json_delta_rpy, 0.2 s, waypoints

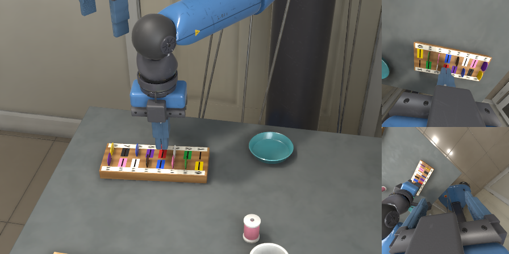R 527 74 255, 0 0 -100, 0 -100 0, 94. L 523 222 56, 0 0 -100, 71 -71 0, 0. Camera 1035 937 800, -49 -60 -63, -76 64 -2

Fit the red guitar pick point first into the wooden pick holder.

{"right": {"position": {"x": 0.2, "y": 0.0, "z": 0.0}}, "left": {"position": {"x": -0.7, "y": -0.3, "z": -4.3}, "rotation": {"roll": 0.0, "pitch": -0.1, "yaw": 0.0}}}
